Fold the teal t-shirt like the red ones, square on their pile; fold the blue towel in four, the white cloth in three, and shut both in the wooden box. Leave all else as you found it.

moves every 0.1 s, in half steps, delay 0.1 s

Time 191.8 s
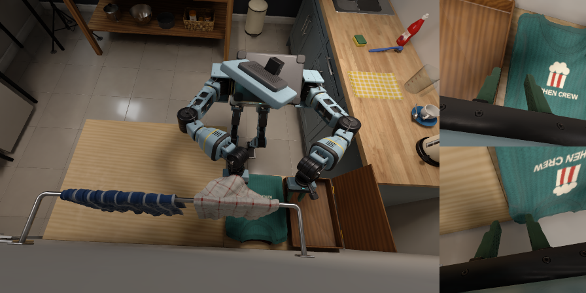C565 R528738303498590456600500496039e474705378 L597736295499591460400500504039e656699368

R520458531513500499503 L493468534518500499503
R519464526510500499500 L494470529516500499500
R515470519508500500500 L495476524513500499500
R507484510506500500500 L496488514
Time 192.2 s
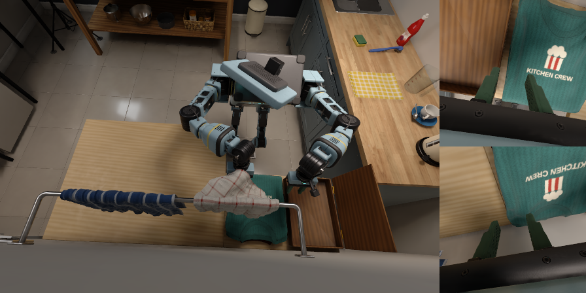C565 R532729309499593464600500496042e477700378 L595729302499596472400500504042e652695368

R503494503 L498496504503500500500
hold
hold
hold
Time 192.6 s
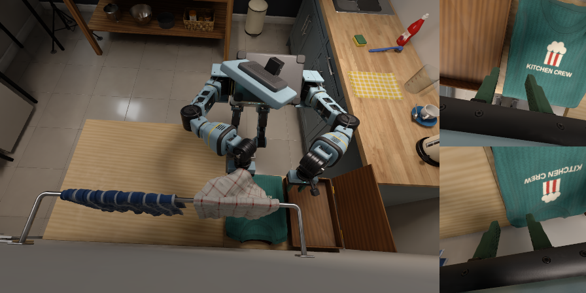C565 R532728310499594466600500496042e479699378 L595728304499597474400500504042e651695369

hold
hold
hold
hold
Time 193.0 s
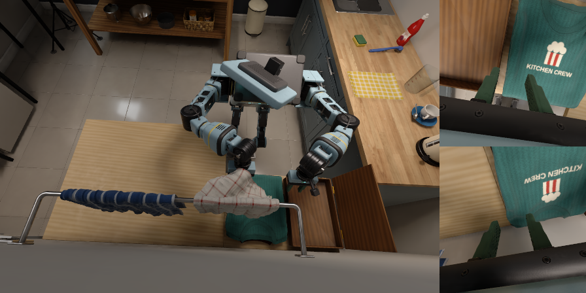C565 R532728310499594466600500496042e479699378 L595728304499597474400500504042e651695369

hold
hold
hold
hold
